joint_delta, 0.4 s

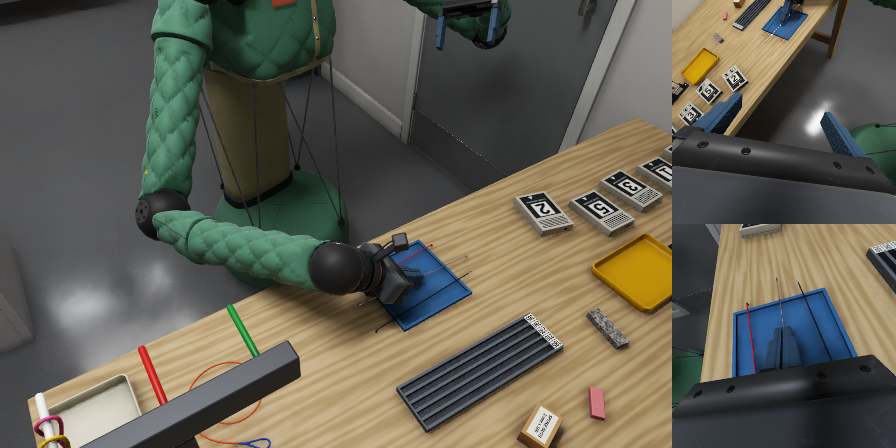R joints 33 36 -16 89 -90 82 -57, 853 -305 20, 19 80 -57, 97 -24 0, 1. L joints 42 45 -24 141 -108 86 -12, 587 135 251, 43 -60 -67, -90 -26 -35, 110. Torso joints 568. Camera 1193 -833 757, -52 49 -70, 68 73 1

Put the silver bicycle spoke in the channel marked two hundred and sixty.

R524499496486504510505499
